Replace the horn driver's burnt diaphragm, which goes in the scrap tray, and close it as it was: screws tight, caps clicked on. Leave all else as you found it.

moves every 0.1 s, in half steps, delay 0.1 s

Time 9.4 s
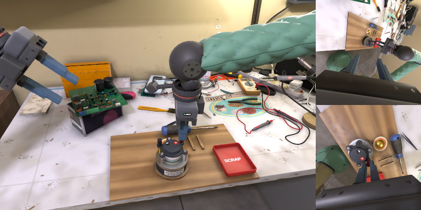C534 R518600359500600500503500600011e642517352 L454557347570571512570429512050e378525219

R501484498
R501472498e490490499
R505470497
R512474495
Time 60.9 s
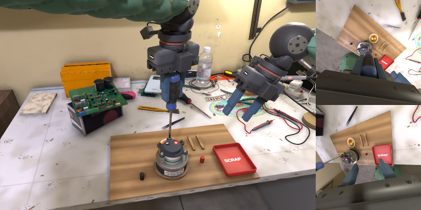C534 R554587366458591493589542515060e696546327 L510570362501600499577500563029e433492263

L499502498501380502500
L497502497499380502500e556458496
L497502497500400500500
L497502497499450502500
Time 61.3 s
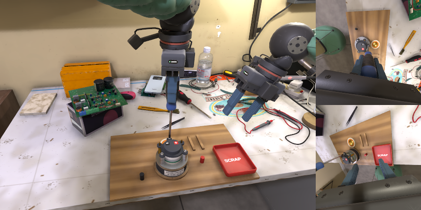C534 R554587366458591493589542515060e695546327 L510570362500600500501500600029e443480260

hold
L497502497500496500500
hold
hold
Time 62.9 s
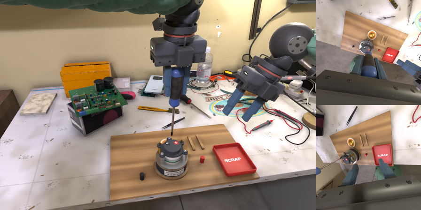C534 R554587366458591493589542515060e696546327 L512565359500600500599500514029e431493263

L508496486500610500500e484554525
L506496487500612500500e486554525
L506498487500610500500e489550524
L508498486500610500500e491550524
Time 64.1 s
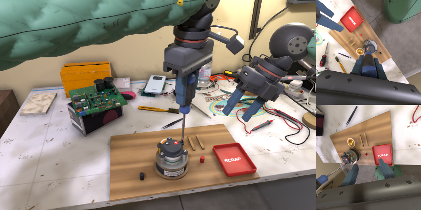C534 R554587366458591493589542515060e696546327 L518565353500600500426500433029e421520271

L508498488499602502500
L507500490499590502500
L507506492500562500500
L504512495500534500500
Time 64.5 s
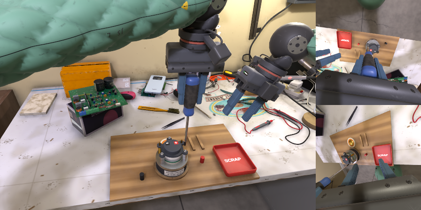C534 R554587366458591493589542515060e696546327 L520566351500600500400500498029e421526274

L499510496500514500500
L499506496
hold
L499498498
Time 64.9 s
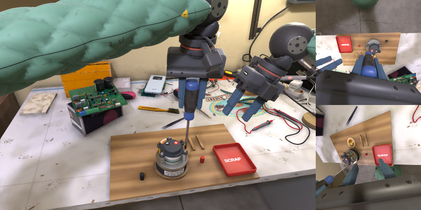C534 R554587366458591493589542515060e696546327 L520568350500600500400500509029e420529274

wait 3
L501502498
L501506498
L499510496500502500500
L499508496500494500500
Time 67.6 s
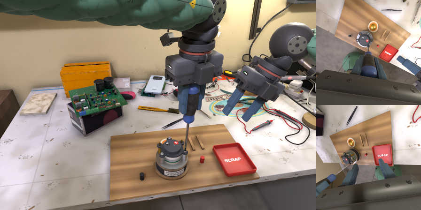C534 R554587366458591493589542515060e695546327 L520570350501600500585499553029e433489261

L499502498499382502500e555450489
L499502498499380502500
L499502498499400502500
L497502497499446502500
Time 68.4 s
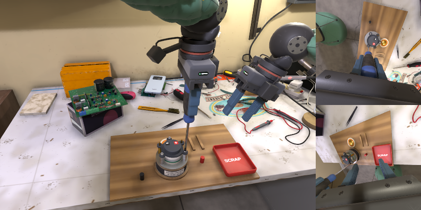C534 R554587366458591493589542515060e695545328 L520570350501600500488500599029e446473255

L497486495499508502500
L499486496501550502500
L504492495501594502500
L501498496500614500500
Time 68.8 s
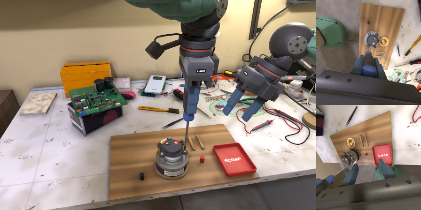C534 R554587366458591493589542515060e695546327 L520569350500600500504500600029e444475255

L499496496498618499500e458568536
L499498496500620500500
L499496496500618500500
L497496495500616500500e470566531
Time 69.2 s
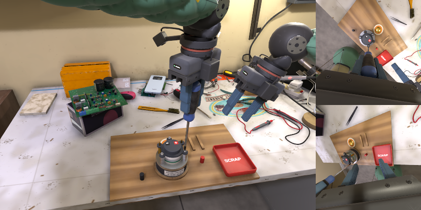C534 R554587366458591493589542515060e695546327 L520569350500600500580500560029e434487260

L499498496500616500500
L499498496500616500500e479562527
L497498497498614499500
L496498499498612499500e484558525
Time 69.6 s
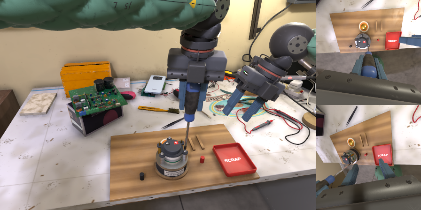C534 R554587366458591493589542515060e696546327 L520569350499600500597501477029e427500264

L498498499500614500500
L499498498500612500500
L499498498500612500500e493552523
L499496498500612500500
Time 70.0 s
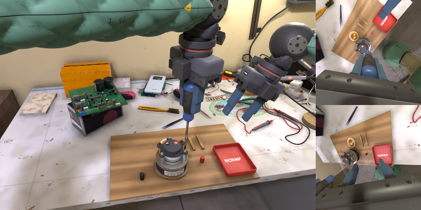C534 R554587366458591493589542515060e696546327 L520569350499600500547500412029e423511268

L499496498500612500500
L500498500498614499500e500548521
L500498500498614499500
L501498498500612500500
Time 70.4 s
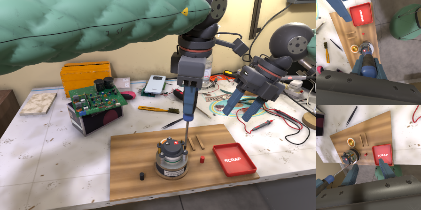C534 R554587366458591493589542515060e696546327 L519569350500600500464500407029e421519271

L501500498500610500500e503540518
L501500498500610500500
L502502499500614500500
L501504498500594500500
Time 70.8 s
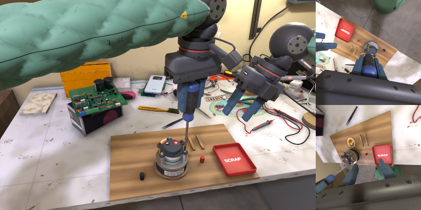C534 R554587366458591493589542515060e696546327 L520570351500600500406500466029e420527273

L501504498500552500500
L499502496500498500500
L499502496500442500500e504488499
L497502495500406500500
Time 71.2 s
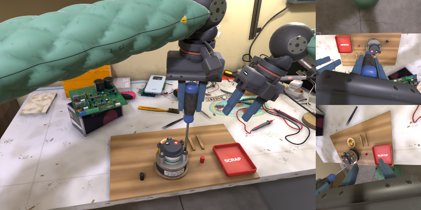C534 R554587366458591493589542515060e696546327 L520570351500600500400500504029e420532275

L497502495500392500500
L499502496500388500500
L499502496500386500500e509472497
L499502496500388500500
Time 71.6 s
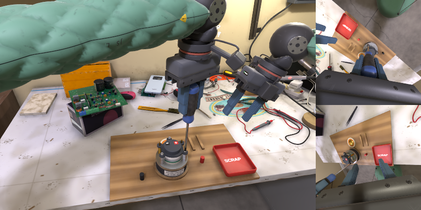C534 R554587366458591493589542515060e696546327 L520570350500600500425500434029e420525273

L499502496500386500500
L501502496500386500500e514468496
L501502496500384500500
L501502496500386500500
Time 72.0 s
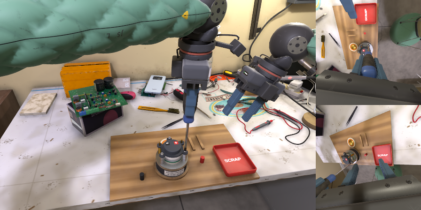C534 R554587366458591493589542515060e696546327 L520570350500600500501500400029e422517270

L501502498500388500500e518464495
L501502498500384500500
L501502498500384500500
L501502498502386501500e525460493
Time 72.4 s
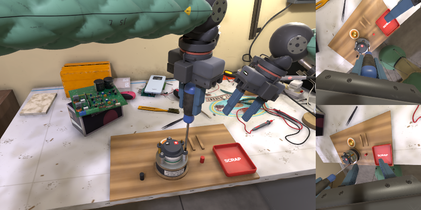C534 R554587366458591493589542515060e696546327 L520570350500600499575500434029e424507267

L499502498502386501500
L499502498502384501500
L498502499502386501500e533456493
L498502499499384502500
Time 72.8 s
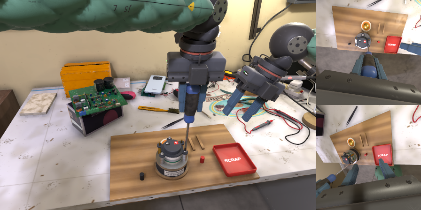C534 R554587366458591493589542515060e696546327 L520570350500600500599500514029e429497264

L498502499499382502500
L499502498501380502500e547448489
L497502497501378502500
L497502497501380502500
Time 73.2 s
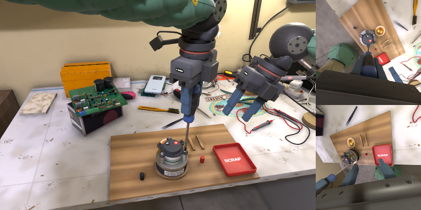C534 R554587366458591493589542515060e695546327 L520570350501600499552500585029e436485260

L497502497499404502500
L497502497499450502500
hold
L497502497499496502500
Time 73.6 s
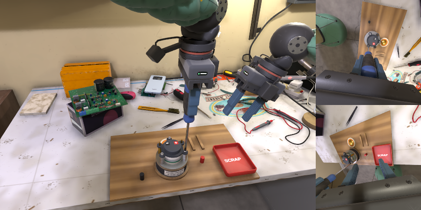C534 R554587366458591493589542515060e695546327 L520570350501600500490500599029e443476256

hold
hold
L497494495
L497486495499508502500
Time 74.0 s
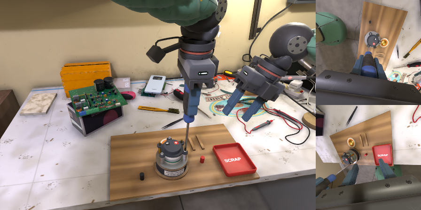C534 R554587366458591493589542515060e695545327 L520570350501600500488500599029e444476256

L499486496499550502500e490526518
L503492497500594500500e472550529
L501496496500612500500
L499496496500616500500
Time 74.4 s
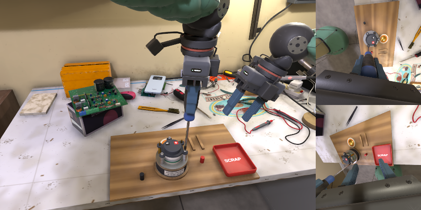C534 R554587366458591493589542515060e695546327 L521569350500600500525500597029e440480257

L500498494500618500500
L499498496500618500500
L497498495500614500500e474562530
L497498495500612500500
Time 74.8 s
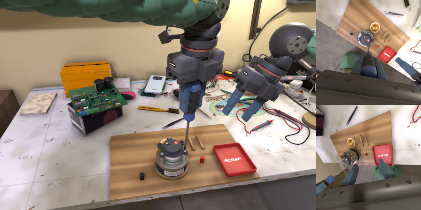C534 R554587366458591493589542515060e695546327 L520569350500600500591500542029e431493262

L497496497500614500500
L497498497498614499500e484560526
L499498498498612499500
L499498498501612498500
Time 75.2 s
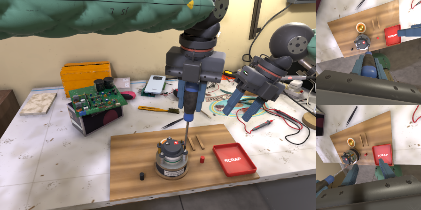C534 R554587366458591493589542515060e696546327 L520569350499600500591500459029e425504266

L498496499501612498500e491552522
L498496499500614500500
L499498498500612500500
L499498498500612500500e498548520
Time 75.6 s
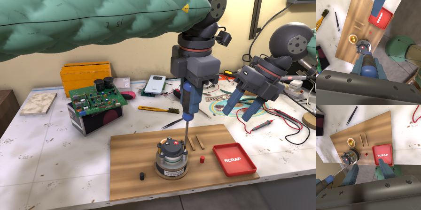C534 R554587366458591493589542515060e696545327 L519569350500600500529500404029e422514269

L498498499500612500500
L500498500500612500500
L501498498500614500500e504542520
L501498498500614500500
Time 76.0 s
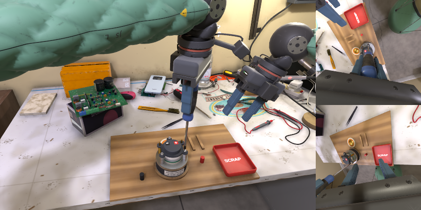C534 R554587366458591493589542515060e696546327 L519569350500600500448500415029e420523272

L502500499500612500500
L502502499500612500500
L501504498500598500500e508532515
L501504498500556500500
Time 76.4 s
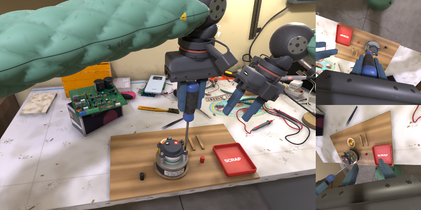C534 R554587366458591493589542515060e696545327 L520570351500600500401500483029e420531275

L499504498500502500500
L499504496502448501500
L497504495502410501500
L497502497500394500500
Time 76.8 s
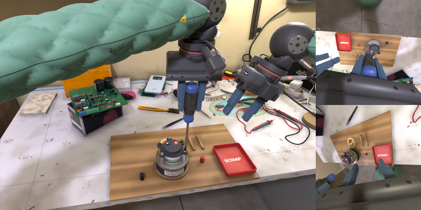C534 R554587366458591493589542515060e696546327 L520570351500600500400500491029e420531275

L499502498500392500500e509476498
L499502496499390502500
L500502494500386500500
L499502496500384500500e510470495
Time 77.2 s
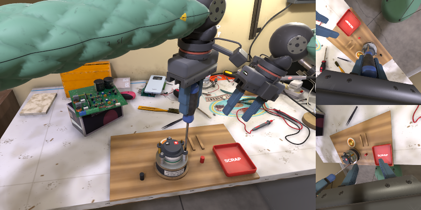C534 R554587366458591493589542515060e696546327 L520570350500600500437500423029e420525273

L499502496500386500500
L501502496500384500500
L501502496499384502500e516466496
L501502496500388500500
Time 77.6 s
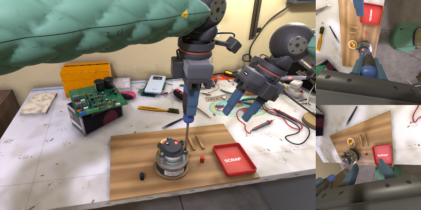C534 R554587366458591493589542515060e696546327 L520570350500600500518500402029e421517270

L501502496500384500500
L501502498500386500500e523462494
L501502498500386500500
L501502498501386502500
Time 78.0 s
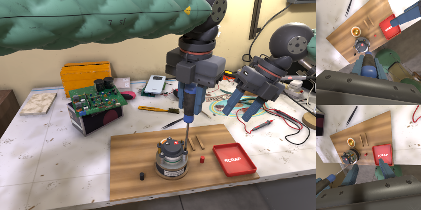C534 R554587366458591493589542515060e696546327 L520570350500600499586499448029e424507267

L501502498501384502500
L498502499500384500500e529456492
L496502499502382501500
L499502498501380502500
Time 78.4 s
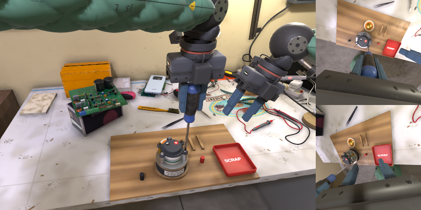C534 R554587366458591493589542515060e695546327 L520570350500600499595500530029e429497264

L499502498501382502500
L499502498499380502500e547448489
L497502497499380502500
L497502497499394502500
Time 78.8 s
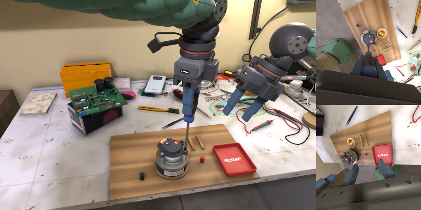C534 R554587366458591493589542515060e695546327 L520570350501600500536500593029e436485259

L497502497499438502500
hold
hold
hold
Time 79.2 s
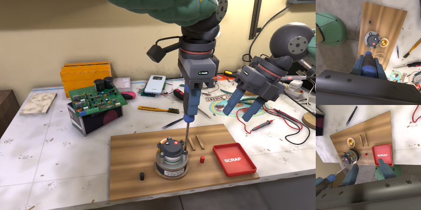C534 R554587366458591493589542515060e695546327 L520570351501600500488500599029e442478257

L497494495
L497486495501506502500
L499486496501548502500
L504490495499594502500
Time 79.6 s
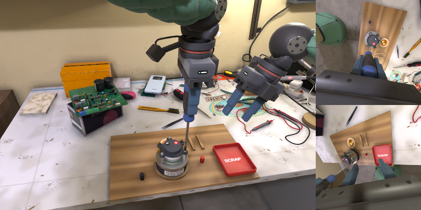C534 R554587366458591493589542515060e695546327 L520569350500600500490500600029e442477256

L501498496500612500500
L499498496500618500500e465566533
L498498493500620500500
L500496494500618500500
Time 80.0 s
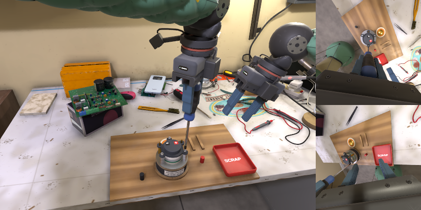C534 R554587366458591493589542515060e695545327 L520569350500600500564500577029e433488261

L499498496498616499500e477564529
L499498498498612499500
L497498497500612500500
L497496497501614498500e482558524
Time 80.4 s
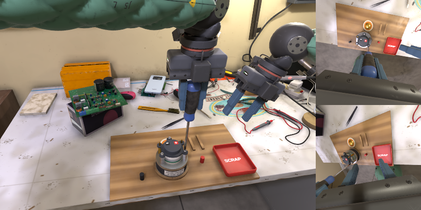C534 R554587366458591493589542515060e696546327 L520569350500600499600500501029e427500265

L497496497501610498500
L499498498500614500500
L499500498500612500500e495552524
L498498499500610500500
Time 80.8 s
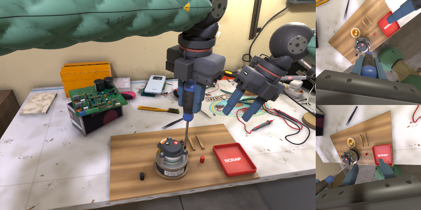C534 R554587366458591493589542515060e696546327 L520569350500600500565500424029e423511268

L498496499500612500500
L498498499500612500500e500546521
L500498500500610500500
L501496498500610500500
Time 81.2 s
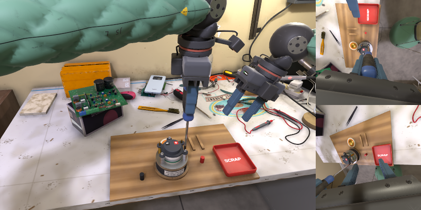C534 R554587366458591493589542515060e696546327 L519569350500600500486500401029e421520271

L501498498500614500500
L500498500500612500500e507540519
L502500499500612500500
L502502499500610500500
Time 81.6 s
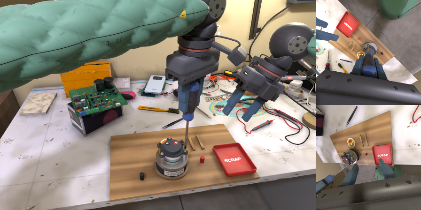C534 R554587366458591493589542515060e696546327 L519569351500600500416500445029e420528274

L501504498500598500500e508530515
L499504498500556500500
L499504496502504501500
L499504496502448501500
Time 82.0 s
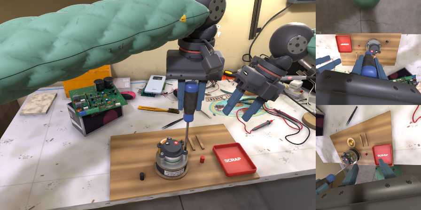C534 R554587366458591493589542515060e696546327 L520570351500600499400500508029e420533275

L499504498500410500500
L499502498500392500500
L497502495500390500500e507476498
L497502495500390500500
